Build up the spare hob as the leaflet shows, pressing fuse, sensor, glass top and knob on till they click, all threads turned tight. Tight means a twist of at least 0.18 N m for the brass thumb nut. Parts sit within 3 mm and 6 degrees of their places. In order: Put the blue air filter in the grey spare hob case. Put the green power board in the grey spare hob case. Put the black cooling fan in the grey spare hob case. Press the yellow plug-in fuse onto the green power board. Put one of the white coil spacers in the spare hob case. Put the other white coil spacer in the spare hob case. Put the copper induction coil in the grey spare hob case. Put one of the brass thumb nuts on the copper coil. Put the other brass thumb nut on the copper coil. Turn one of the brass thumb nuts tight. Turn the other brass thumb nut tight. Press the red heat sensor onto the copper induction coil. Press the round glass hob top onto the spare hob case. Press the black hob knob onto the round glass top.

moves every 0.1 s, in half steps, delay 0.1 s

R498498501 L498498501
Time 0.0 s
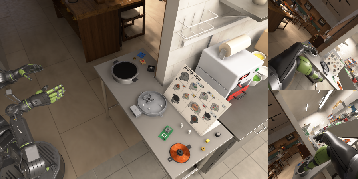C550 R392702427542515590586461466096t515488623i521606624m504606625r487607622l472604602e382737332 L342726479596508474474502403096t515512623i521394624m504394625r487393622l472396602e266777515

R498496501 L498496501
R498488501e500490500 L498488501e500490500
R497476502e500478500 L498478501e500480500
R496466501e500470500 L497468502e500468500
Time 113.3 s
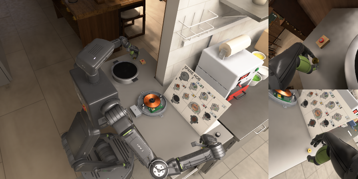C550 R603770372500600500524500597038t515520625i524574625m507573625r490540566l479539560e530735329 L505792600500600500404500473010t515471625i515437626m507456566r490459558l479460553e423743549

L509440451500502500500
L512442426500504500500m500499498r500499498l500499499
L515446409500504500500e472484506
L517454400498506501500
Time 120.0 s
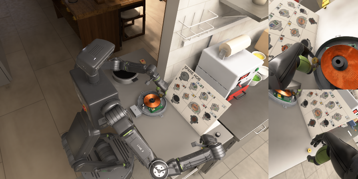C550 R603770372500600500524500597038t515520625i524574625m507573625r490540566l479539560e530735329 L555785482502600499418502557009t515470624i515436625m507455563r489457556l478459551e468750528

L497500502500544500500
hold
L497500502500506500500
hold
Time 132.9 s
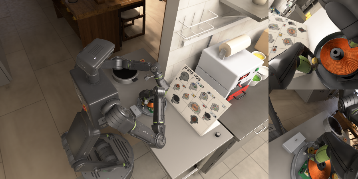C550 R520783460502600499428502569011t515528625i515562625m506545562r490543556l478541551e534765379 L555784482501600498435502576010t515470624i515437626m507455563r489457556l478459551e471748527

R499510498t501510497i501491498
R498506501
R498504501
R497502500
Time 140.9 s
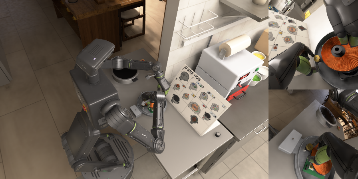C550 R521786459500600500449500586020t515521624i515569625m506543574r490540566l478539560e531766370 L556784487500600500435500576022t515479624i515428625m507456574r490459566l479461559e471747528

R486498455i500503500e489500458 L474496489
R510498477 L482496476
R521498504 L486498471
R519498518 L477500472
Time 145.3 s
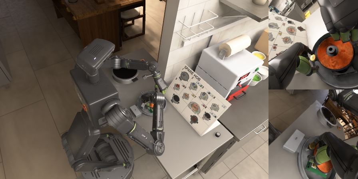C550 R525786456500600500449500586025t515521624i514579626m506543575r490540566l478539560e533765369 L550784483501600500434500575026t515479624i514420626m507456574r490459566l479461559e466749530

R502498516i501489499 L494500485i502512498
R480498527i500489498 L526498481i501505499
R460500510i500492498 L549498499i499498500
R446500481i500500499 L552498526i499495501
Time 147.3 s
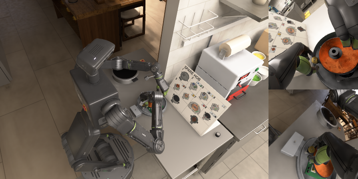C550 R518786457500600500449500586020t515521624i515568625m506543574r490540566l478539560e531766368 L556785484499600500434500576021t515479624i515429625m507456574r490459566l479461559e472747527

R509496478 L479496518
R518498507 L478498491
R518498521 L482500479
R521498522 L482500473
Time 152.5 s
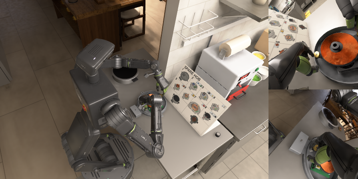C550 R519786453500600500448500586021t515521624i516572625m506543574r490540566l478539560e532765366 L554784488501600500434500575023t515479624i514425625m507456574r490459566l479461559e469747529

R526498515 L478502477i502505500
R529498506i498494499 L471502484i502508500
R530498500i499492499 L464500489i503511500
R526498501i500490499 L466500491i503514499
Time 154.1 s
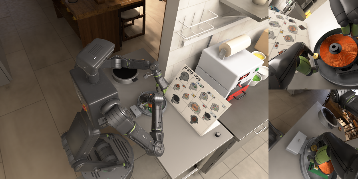C550 R522786456500600500448500586025t515521624i516578626m506543574r490540566l478539560e532765368 L553784486501600500434500575025t515479624i513421626m507456574r490459566l479461559e468748529

R529498498i499492499 L461500484i503511499
R526498501i500490499 L462500486i503515499
R502498516i501491499 L492498483i502515498
R482498529i500490499 L526500478i501506499
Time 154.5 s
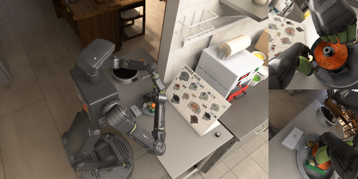C550 R526786456500600500448500586024t515521624i515576626m506543574r490540566l478539560e533764370 L547784482500600500434500575021t515479624i516430625m507456574r490459566l479461559e466750530

R458498511i500493499 L540500490i499498500
R446498481i500499500 L536498508500498500500i499495501
R462498459i500503500 L517494510499486498500
R486498455i500504500 L501494502500474497500
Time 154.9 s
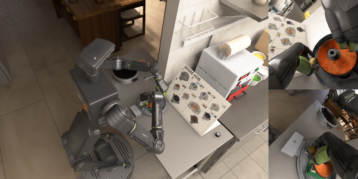C550 R518786457500600500449500586020t515521624i515568625m506543574r490540566l478539560e531766367 L555785482500600500433500574021t515479624i515429625m507456574r490459566l479461559e470748526

R509498478 L497494500502468499500i500499500
R519498506 L497496500500468500500e492502506
R520498520 L498496501500468500500
R520498523 L500496503500472500500
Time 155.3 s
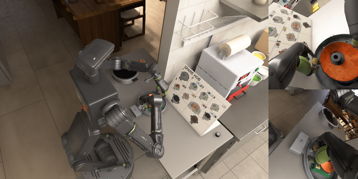C550 R519786453500600500448500586022t515521624i517572625m506543574r490540566l478539560e532765366 L554784481500600500418500557022t515479624i515428625m507456574r490459566l479461559e468749528

R526498518i498500500 L498498501500482500500
R533498510i498497500 L500500500
R538498504i498493500
R531500502i499490500
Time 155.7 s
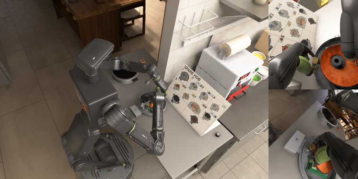C550 R524786457500600500448500586025t515521624i515579626m506543574r490540566l478539560e533764368 L554784482500600500412500547022t515479624i515428625m507456574r490459566l479461559e468750527

R502498513i500491499
R479498526
R458498511i498494499 L498498501
R445498483i499500500
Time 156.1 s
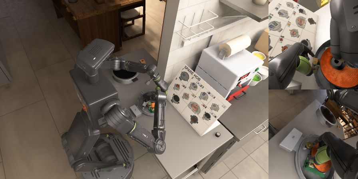C550 R524786460500600500449500586020t515521624i515569625m506543574r490540566l478539560e533765371 L554784481500600500412500548022t515479624i515428625m507456574r490459566l479461559e468750527

R463500460i500503500
R488498454e489500458
R510498477e496498481
R519498506i500501500
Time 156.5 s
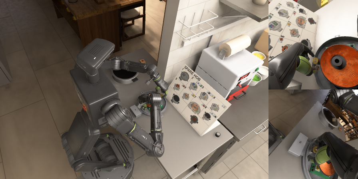C550 R518786452501600500449500586021t515521624i515571625m506543574r490540566l478539560e531765364 L554784481500600500412500548022t515479624i515428625m507456574r490459566l479461559e468750527

R518498521
R520498523i499501500
R527498520
R538498514i498503501
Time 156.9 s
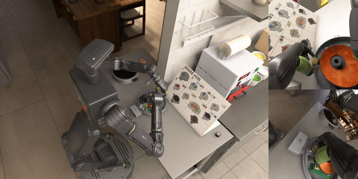C550 R520786455499600499447500585022t515521624i518572625m506543574r490540566l478539560e532765368 L554783481500600500412500548022t515479624i515428625m507456574r490459566l479461559e468750527

R546498511i497499500
R544498509i497493499
R508498514i498490499
R479498526i497492499
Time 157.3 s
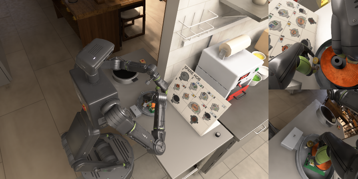C550 R527786457499600499448500585024t515521624i517577626m506543574r490540566l478539560e534764370 L555784482500600500412500548022t515479624i515428625m507456574r490459566l479461559e468750527

R466498518i497494499
R464498502
R475498494i500501500
Ri501502500
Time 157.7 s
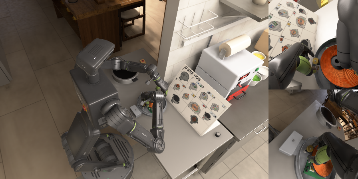C550 R521786459501600500449501586021t515521624i514570625m506543574r490540566l478539560e532766371 L555784482500600500412500548022t515479624i515428625m507456574r490459566l479461559e468750527

hold
R497498500
R497498500500496500500
R497496500500484500500
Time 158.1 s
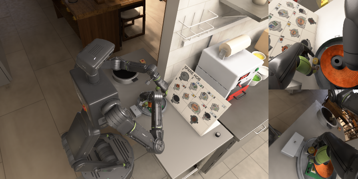C550 R520786459501600500449500586022t515521624i515572625m506543574r490540566l478539560e532766371 L554784482500600500412500548022t515479624i515428625m507456574r490459566l479461559e468750527

R497496500500470500500
R498496501500464500500
R498496501500462500500
R498494501500462500500
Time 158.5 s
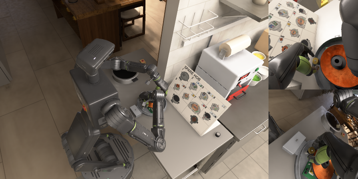C550 R520786459500600500432500573022t515521624i515572625m506543574r490540566l478539560e535763375 L554784482500600500412500548022t515479624i515428625m507456574r490459566l479461559e468750527

R497496500500466500500
R497496500500478500500
hold
hold
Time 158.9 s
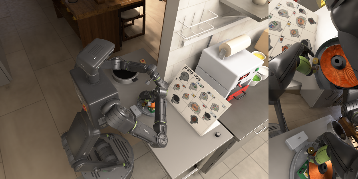C550 R520785459500600500418500557022t515521624i515572625m506543574r490540566l478539560e537762379 L554784482500600500412500548022t515479624i515428625m507456574r490459566l479461559e468750527

hold
Rt500499500i500502500
Rt500492501i501511502m499501511
Rt500480501i501522501m498513533
Rt500472499i504524500m499543547
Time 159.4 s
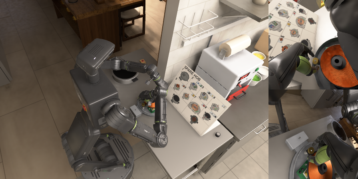C550 R520785459500600500418500557030t515517625i516579627m506543582r490540566l478539560e537762379 L554784482500600500412500548022t515479624i515428625m507456574r490459566l479461559e468750527

Rt500475497i506519498m500554537
Ri507513498m502548516
Rm502526502
Rt500498500
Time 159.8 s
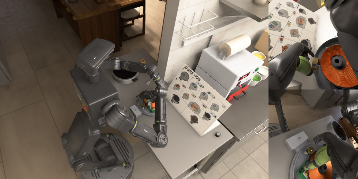C550 R520785459500600500418500558096t515489623i523604625m506600626r490540566l478539560e537762379 L554784482500600500412500548022t515479624i515428625m507456574r490459566l479461559e468750527

hold
hold
hold
hold
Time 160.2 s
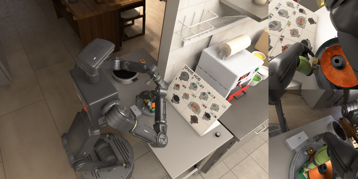C550 R520785459500600500418500558096t515488623i524606624m507606626r490540566l478539560e537762379 L554784482500600500412500548022t515479624i515428625m507456574r490459566l479461559e468750527

Li500499501
Lt500506502i501492502m499500509
Lt500517502i501482502m498494528
Lt500527500i506474500m497468546
Lt500526497i506479498m500445540
Li507485497m500451521
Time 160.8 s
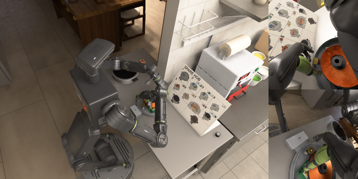C550 R520785459500600500418500558096t515488623i524606624m507606626r490540566l478539560e537762379 L554784482500600500412500548075t515504625i520401626m503427622r490459566l479461559e468750527

Lm503468504
Lm502486499
hold
hold
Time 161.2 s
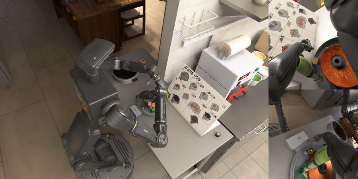C550 R520785459500600500418500558096t515488623i524606624m507606626r490540566l478539560e537762379 L554784482500600500412500548096t515512623i524396625m506395625r490459566l479461559e468750527

Lm500499500
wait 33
R497500500t500501501i500498501m500499500 Lt501498501i500502501m500501500
R499504498t500511501i500485501m500488500 L499502498t500483501i500512500m500512500
R502508499t500513501i500486501 L498508497i500512500
Rt500513501i500489500m500489500 Li500510499m500512500
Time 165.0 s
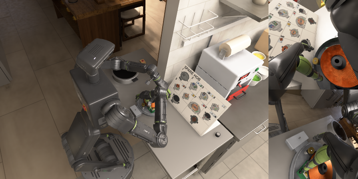C550 R520786459500600500418500557090t515493624i524595626m507599626r490540566l478539560e537762378 L555784482500600500412500548085t515502625i524404626m507401625r490459566l479461559e468750527

Ri500491500m500488500 Lt500489500i500512500m500512500
Ri500489500m500488500 Lt500485500i500513500m500512500
Rt500503498i500490500m500488500 Lt500485500i500513500m500512500
Rt500508500i500489500m500488500 Lt500489500i500512500m500512500
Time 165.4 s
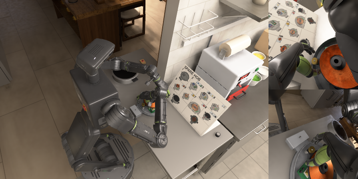C550 R521786459500600500418500558065t515504625i524582626m506584626r490540566l478539560e537762378 L554785481500600500412500548053t515485624i524419625m506416625r490459566l479461559e468751527

Rt500511500i500489500m500488500 Lt500498500i500505500m500512500
Rt500511500i500494500m500494500 Lt500499500i500505500m500505500
Rt500510500i500496500m500496500 Lt500501500i499500500
Rt500501500 Lt501496500i500503500m500501500
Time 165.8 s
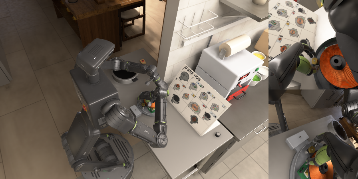C550 R521786459500600500418500558042t515516625i524572626m506572626r490540566l478539560e537762378 L554785481500600500412500548037t515479624i524428625m506427625r490459566l479461559e468751527

Rt500503499i500496499m500496499r500500499l501500499 Lt500498500m500503500
Rt500505500i500500499m500499500r500499500l501500500 Lt500496499m500503499
Rt500505499i500499499m500498499r500499500 Lt499500500i500499500m500501500
Rt501508499i499498500m500497499r500500498l500500498 Lt500501500i500499500
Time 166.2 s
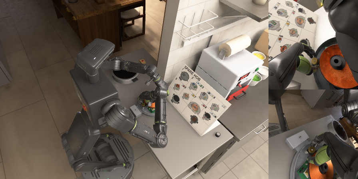C550 R521786459500600500418500558034t515521624i524569625m506570625r490540566l479539559e537762378 L554785481500600500412500548031t515476624i524430625m506430625r490459566l479461559e468751527

Rt500502500i500501500m500501500r500501500l499500500 Lt500501500
Rl500500501 Li500501500
Rl500500501
Rt500499500r500500501
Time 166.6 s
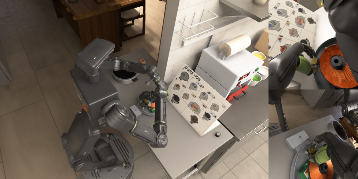C550 R521786459500600500418500558032t515524624i524570625m506570625r490541566l479539560e537762378 L554785481500600500412500548032t515477624i524430625m506429625r490459566l479461559e468751527

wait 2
Rt500505500i500497500m500495500 Lt500496500i500505500m500505500
R498498501499498498500 L500498500498502501500
Ri500497500m500495500 Li500505500m500505500
Rt500504500i500497500m500495500 L498498501500500500500t500497500i500505500m500505500
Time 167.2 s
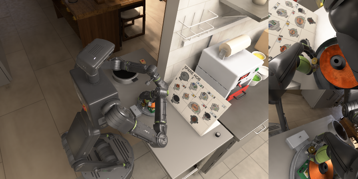C550 R521786459501600499418501557024t515528624i524567625m506565625r490540566l478539560e537762379 L555785481500600499413500548024t515473624i524435625m506434625r490459566l479461559e468750527

R497498500i500497500m500495500 L497498500t500497500i500505500m500505500
Rt500504500i500497500m500499500 Lt500502500i500505500m500505500
Rt500499500i500496500m500501499 Lt500495499i499503499m500503499
Rt500507498i499498499m500495498 Lt502480494i498509497m499509496r500500498l500500498
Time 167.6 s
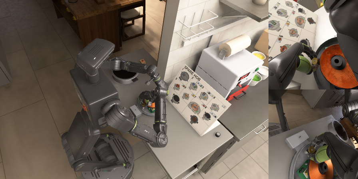C550 R521786459501600500418501557021t515529625i524565625m506564626r490540566l478539560e537762379 L555785481500600500412500548020t515473624i524439626m507437626r490459566l479461559e468750527

Rt502520493i498492497m499488495r500500497l501500498 Lt503468488i497515494m499515492r500500497
Rt503526490i498489496m499486494 Lt504466486i497517493m499516492l501500497
Rt503524491m499487495r500500497l501500497 Lt504466486i497518493m499518492r500500497
Rt504527489i499488496m499486494r500500497 Lr500500497l501499498
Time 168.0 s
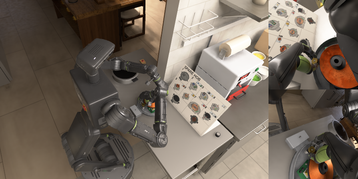C550 R521787459501600500418501557017t514532623i523564625m506562625r490540563l479539557e537762379 L555785481500600500412500548016t515470624i523439625m506438625r490459563l479461556e468751527

Rt505529487i498486495m499484493r500500497l501500497 Lt503467485l501499498
Rt506532485i498484495m500483492r500500497 Lm500517491r500500497l500500498
Rr500500497l500500498 Ll500500498
Rl500500498
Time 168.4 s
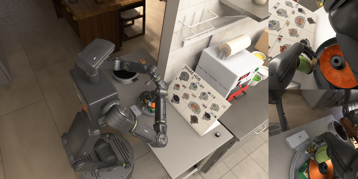C550 R521786459501600500418501557016t514532623i524564625m507562625r491540560l479539554e537762379 L554785481500600500412500548015t515469624i523439625m504439625r490460559l479460554e468751527

R496496498500508500500r500501497l500501498 L500498500500508500500r500499497l500499498
R496496498500524500500 L499498498500522500500
R498496497500534500500 L499498498500534500500
R498496497501538502500t507532485r499501499l500501499 L497498500500538500500t501467485i498519492m502516492r499499499l500499499
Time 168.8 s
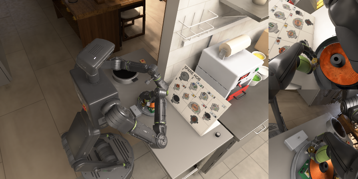C550 R521786459500600500427501568016t512532623i525563625m508563625r491541557l479540552e536763376 L555785481499600500420500560015t517469624i523439625m504440625r490459557l479459552e469749527

R499498498500538500500 L497498500500538500500
R499496498500538500500 L497498500500538500500t497468486i497519492m501516493r500499499
R497496500500532500500t512532486m497481491r500501499l500501499 L496498498500530500500
L496498498500516500500
